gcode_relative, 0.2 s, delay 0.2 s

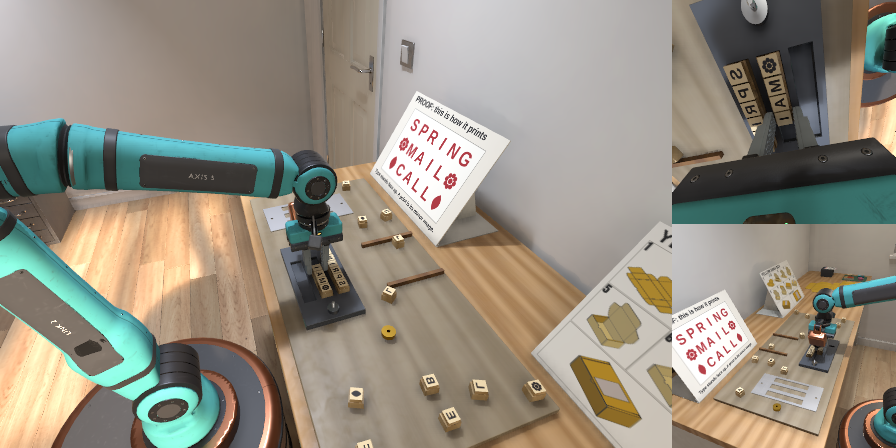R 422 106 868, 0 0 -100, -97 -23 0, 26. Camera 424 -503 1419, 6 81 -58, 100 -9 -2

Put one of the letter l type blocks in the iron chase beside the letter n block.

G91 G1 X9.2 Y-5.0 Z15.6 A0.0 B0.1 C-3.2 S25.9
